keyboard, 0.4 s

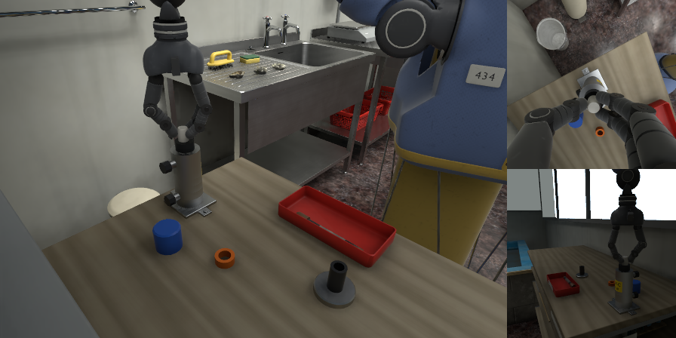R -146 281 636, 0 100 0, 96 0 26, 12, tips 0 -18 176, 15 16 178, -15 17 177. Base. Camera 474, 1 51 86, 100 -2 0

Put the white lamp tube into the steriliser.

> d1 r10 e1 z9 thumb 0 -8 2 index 0 7 1 middle 0 8 2
